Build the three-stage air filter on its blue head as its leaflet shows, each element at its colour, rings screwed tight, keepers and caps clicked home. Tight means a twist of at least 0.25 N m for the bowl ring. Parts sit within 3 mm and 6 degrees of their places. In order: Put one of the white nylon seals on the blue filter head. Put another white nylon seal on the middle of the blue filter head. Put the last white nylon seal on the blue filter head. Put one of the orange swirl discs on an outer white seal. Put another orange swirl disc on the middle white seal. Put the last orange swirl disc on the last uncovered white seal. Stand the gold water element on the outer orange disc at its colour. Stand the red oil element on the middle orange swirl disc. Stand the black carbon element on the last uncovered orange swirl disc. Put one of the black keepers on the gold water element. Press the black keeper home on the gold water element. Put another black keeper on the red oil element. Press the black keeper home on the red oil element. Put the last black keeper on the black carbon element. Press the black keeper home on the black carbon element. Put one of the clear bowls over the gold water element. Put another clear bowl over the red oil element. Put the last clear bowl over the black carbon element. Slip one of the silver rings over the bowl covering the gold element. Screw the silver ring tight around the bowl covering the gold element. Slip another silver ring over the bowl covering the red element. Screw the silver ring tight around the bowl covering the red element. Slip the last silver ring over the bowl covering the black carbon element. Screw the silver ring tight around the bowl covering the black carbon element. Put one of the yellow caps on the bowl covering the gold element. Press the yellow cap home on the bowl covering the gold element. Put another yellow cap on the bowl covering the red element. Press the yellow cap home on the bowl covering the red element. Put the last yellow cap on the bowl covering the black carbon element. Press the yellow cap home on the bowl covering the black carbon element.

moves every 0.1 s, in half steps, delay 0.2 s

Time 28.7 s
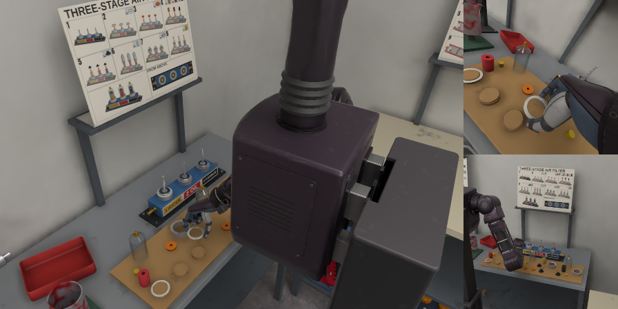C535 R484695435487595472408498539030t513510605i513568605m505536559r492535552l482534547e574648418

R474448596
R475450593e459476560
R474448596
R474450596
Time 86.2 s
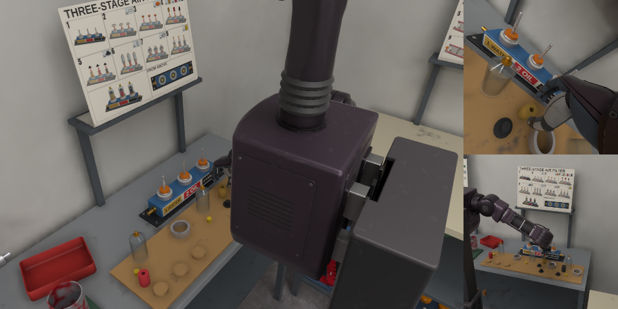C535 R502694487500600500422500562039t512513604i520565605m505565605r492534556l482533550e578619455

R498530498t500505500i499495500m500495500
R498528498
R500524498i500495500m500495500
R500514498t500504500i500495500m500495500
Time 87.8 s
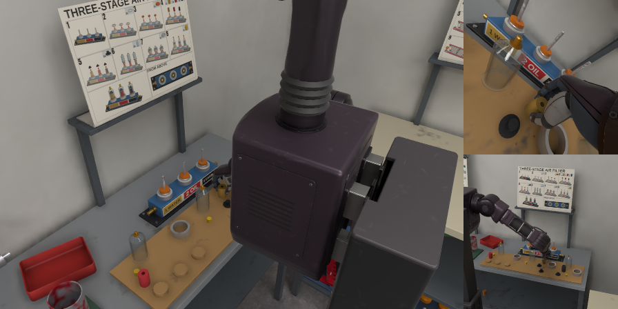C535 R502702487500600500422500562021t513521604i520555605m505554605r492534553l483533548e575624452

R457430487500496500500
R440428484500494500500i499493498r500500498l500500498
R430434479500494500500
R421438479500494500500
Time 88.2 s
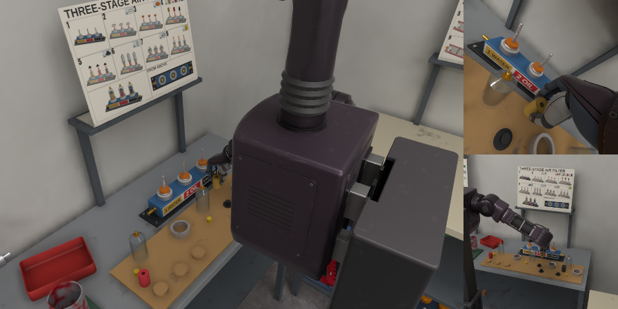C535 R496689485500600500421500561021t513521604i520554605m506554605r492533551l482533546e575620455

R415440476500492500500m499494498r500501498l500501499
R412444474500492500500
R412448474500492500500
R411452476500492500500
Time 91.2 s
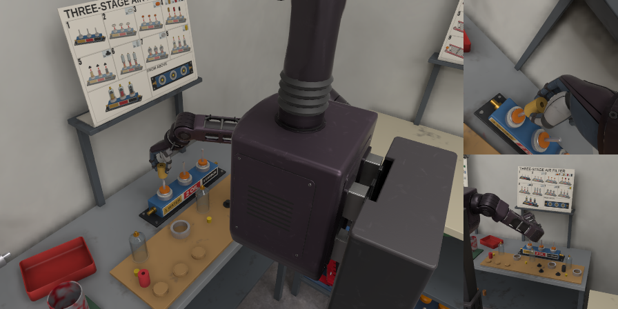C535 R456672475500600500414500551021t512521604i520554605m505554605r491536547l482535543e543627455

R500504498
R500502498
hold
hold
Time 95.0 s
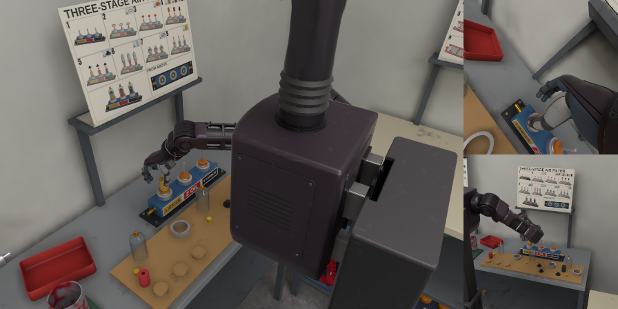C535 R455671455500600500406500533039t513514604i520565606m505565605r491534555l482532550e544629454

R497516383498466500500
R497516385498466500500
R497520387500466500500
R498528389500466500500
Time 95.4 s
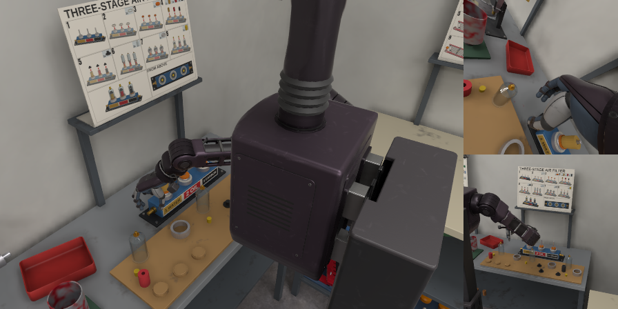C535 R454674432500600500400500509039t513514604i520565606m505565605r491534555l482532550e542633450

R498536389500466500500
R498548401498470500500
R496562416498476500500
R498566441500484500500e487518470
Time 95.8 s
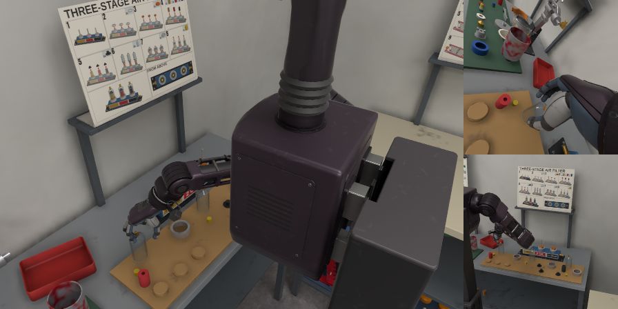C535 R454680412500600501401500488039t513514604i520565606m505565605r492534555l482532550e538639443

R499556468500490500500
R500538488
hold
R500504498
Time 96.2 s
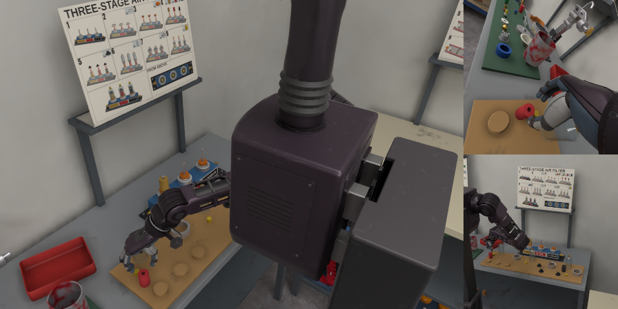C535 R453693399500600500403500474039t513514604i520565606m505565605r491534555l482532550e535643437

hold
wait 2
R500510498
R500522498
R500530498
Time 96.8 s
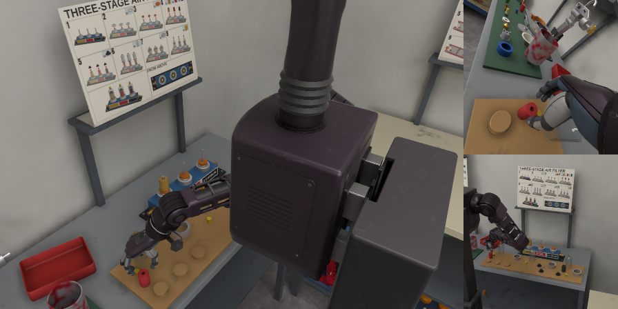C535 R453694399500600500403500474039t513514604i520565606m505565605r491534555l482532550e535643436

R500532498t500505500i500494500m501495500
R500530498
R502526498i500494500m500495500
Rt500504500i500494500m500494500
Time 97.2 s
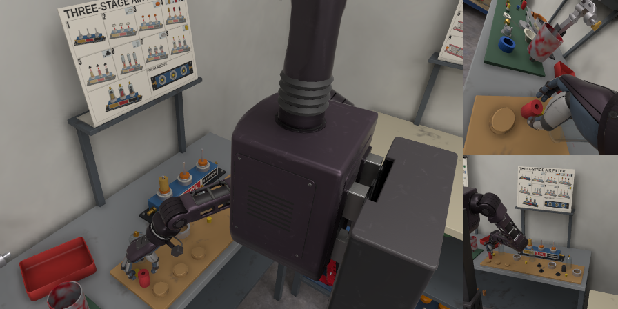C535 R453700399500600500403500474037t513514604i520564606m505564605r491534555l482532550e535644434

R500506498t500504500i500494500m500495500
Rt500504500i500494500m500495500
Rt500501500i500498500m500494500
Ri500497499m500499499
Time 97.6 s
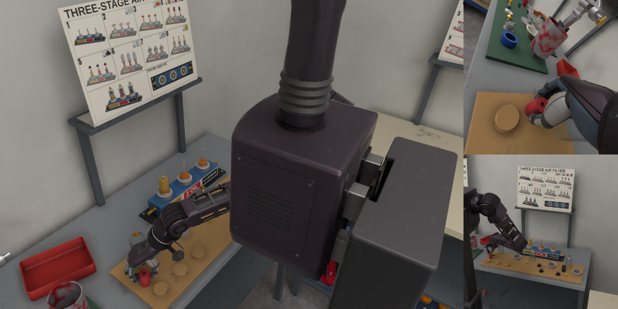C535 R453703399500600500403500474024t513520604i520556606m505557606r491534555l482532550e535645433

Rt500507498i499495498m500497498r500500499l500500499
Rt501513497i499493498m500496498r500500497l501500498
Rt501511498i499495499m500497499
Rm500497499l501501498
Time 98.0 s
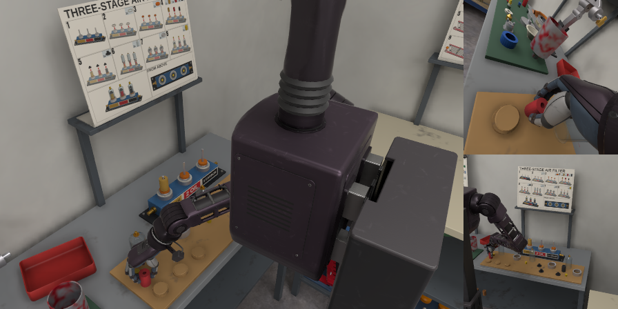C535 R453703399500600500403500474022t512520604i520554605m505555605r492534555l482532550e535645433

R500486498r500500498l501500498
R500464500i499494498r500500498
R499442508m499496499r500500498l500500498
R502426522500504500500
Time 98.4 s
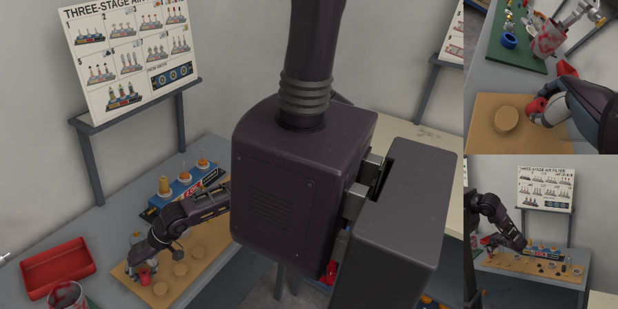C535 R453702399500600500403500474021t512521604i520554606m506555605r492534552l483533547e535645433

R507422539500506500500r500500498l500500498
R510426559500508500500t502512497i499493498m500496498r500500498l500500498
R513436577500512500500t502513497m500495498
R516450593500514498500t502514496i499492498r500501498l500501499
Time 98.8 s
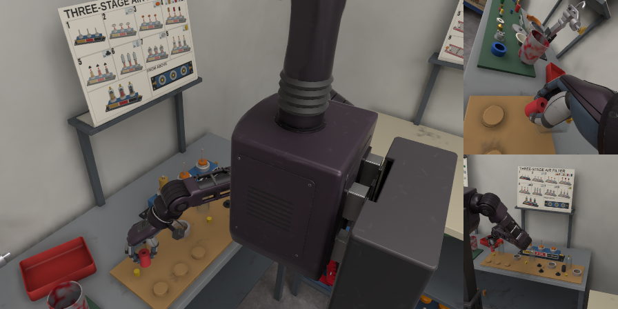C535 R454687405500600500403500477021t512521604i520554605m505555605r492534550l482533545e537641439

R516460605500514498500t501511497i499493498m500496499l500501499
R517470611500516500500t501509498i499494499m500497499
R519478610500516500500r500501499l500501499
R519480610502516500500
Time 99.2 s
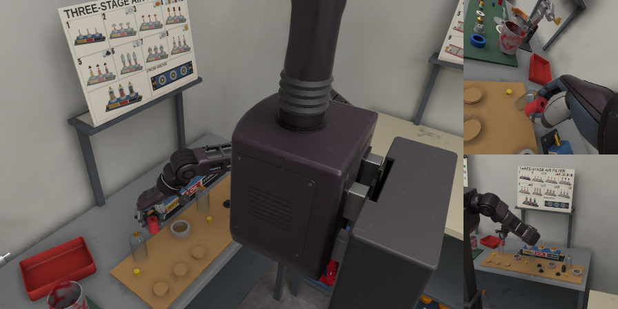C535 R458677425500600500401500487021t513521604i520554606m505555605r492535548l482534544e543633450

R517480613502516500500
R519482612500516500500
R519482612500516500500
R519480614502518500500r499501500
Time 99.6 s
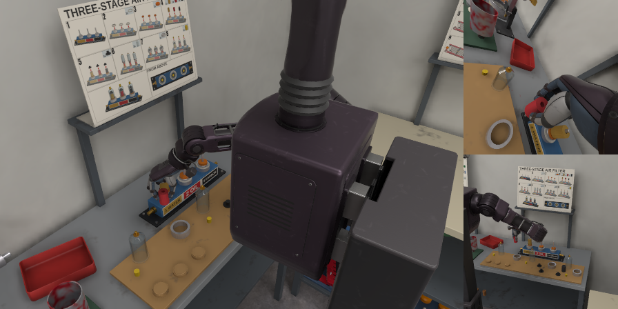C535 R462673449500600500400500498021t513521604i520554606m505555605r492535547l482535543e550625458

R519480612502518500500t501511498i499493498
R519484610502516500500t501512497i499492497m500496498
R516486605500516500500t501513496m500495498
R515492591500514500500
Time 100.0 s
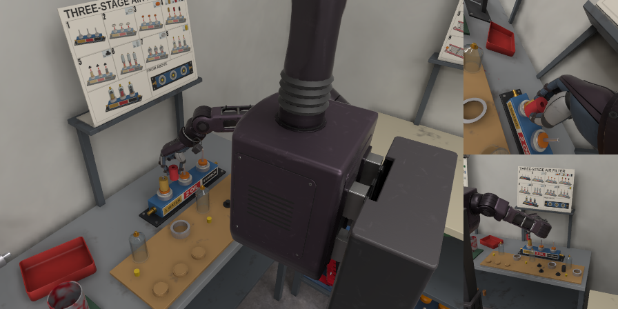C535 R466669472500600500401500510021t513521604i520554606m505555605r491536547l482535543e554617462

R513498575502510500500
R509506555502508500500t501513497i498492498
R505508532
R502506512
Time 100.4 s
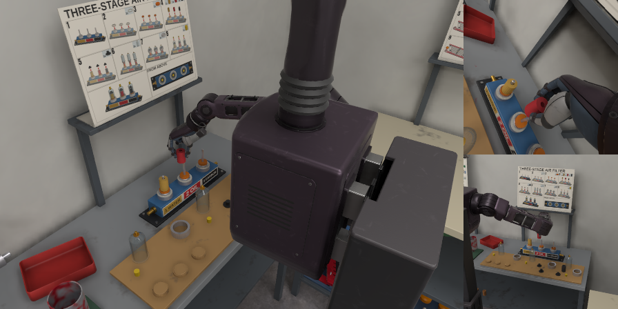C535 R469668491500600500402500519020t512521604i521554605m505554605r491536547l482535543e553614464

Rt501509498i499494498m500497499l500501500
hold
R501498496
hold
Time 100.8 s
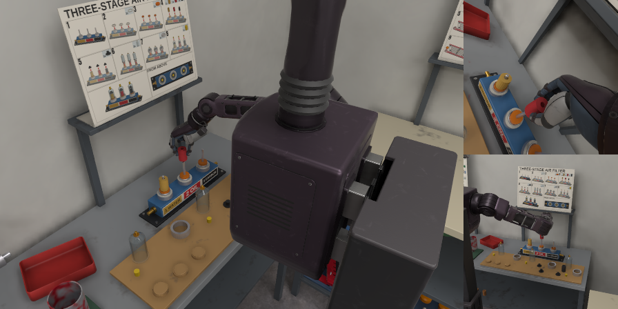C535 R469670494500600500402500520021t512521604i520554606m505554605r491536547l481535543e552614464

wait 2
R500500498
R502504498
R501506496
R501510496
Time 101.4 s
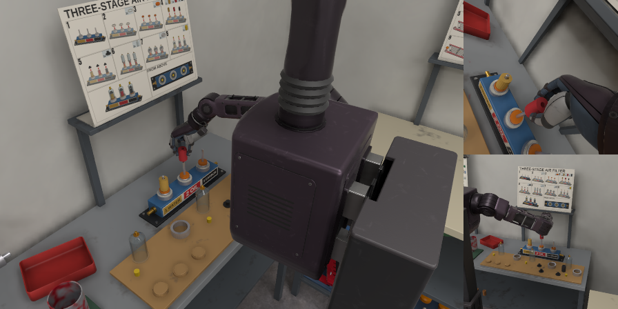C535 R470670494500600500402500520021t512521604i520554605m505554605r491536547l481536543e552614464

R502510498
R500508498
R500506498
R500506498
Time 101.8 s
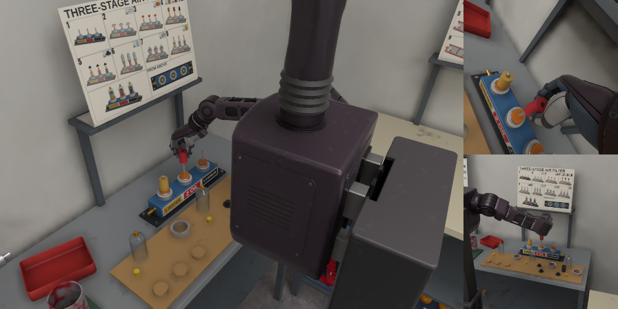C535 R470671493500600500402500520021t512521604i520554605m505554605r491536547l481536543e552615463

R499506496
R499506496
hold
R500502498
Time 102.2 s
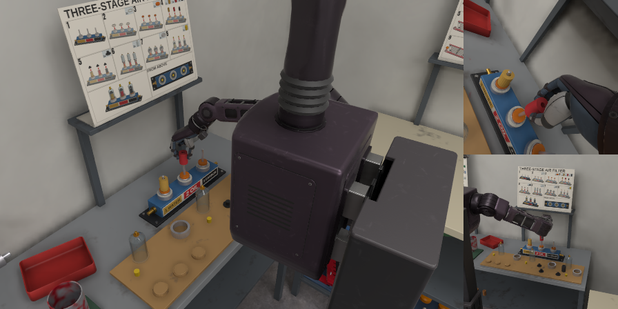C535 R470673494500600500402500520021t512521604i520554605m505554605r491536547l481536543e552616463

hold
hold
hold
R502512498
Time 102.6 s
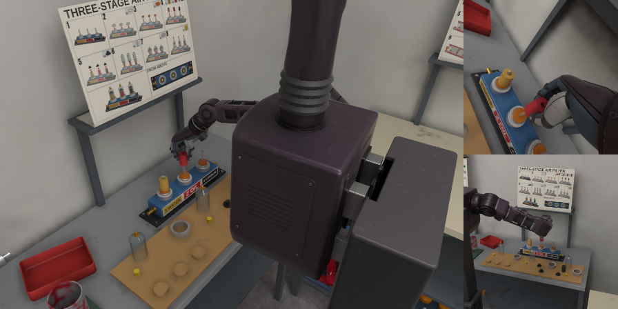C535 R470674494500600500402500520021t512521604i520554605m505554605r491536547l481536543e551616463

R502526498
R501536496
R500538498e491510493
R499536496
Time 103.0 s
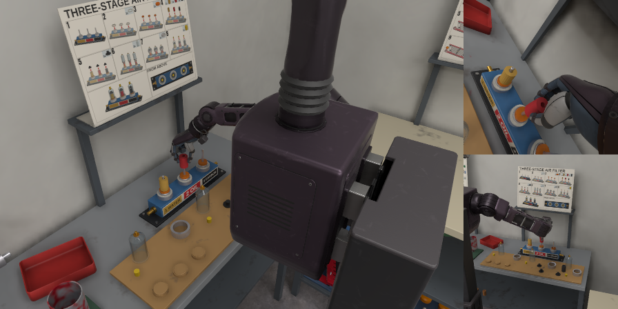C535 R470678494500600500402500520021t512521604i520554605m505554605r491536547l481536543e551617462

R500530498t501507499i499495499m500498500
R502518498t500502500i500498500m500499500
Rt500499500i500501500m500501500
Rt500497500i500503500m500503500
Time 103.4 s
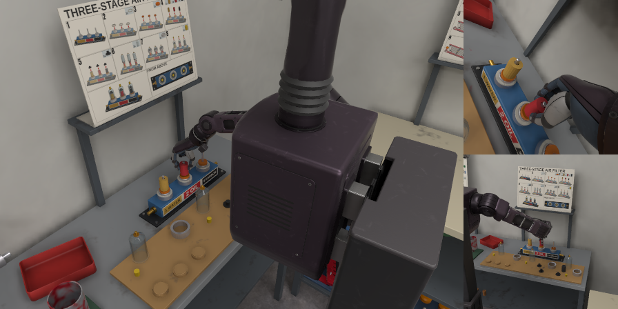C535 R470685494500600500402500520021t512521604i520554606m505555605r491536547l481536543e548620461

Rt500495500i500505500m500505500
Rt500492500i500511500m500510500r500498502l501498502
Rt500495500i500508500m500508500r500499502l501497503
Rr501498505l500499503
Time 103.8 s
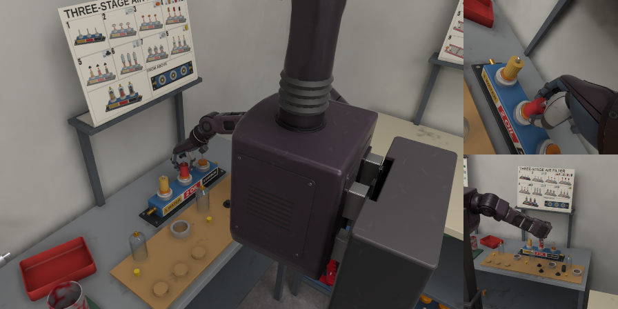C535 R470685494500600500402500520027t512518604i520557606m505557605r491536547l481536543e548620461

Rt501500500r500499503l500499502
hold
Rr500500502l500500501
Rl501500501
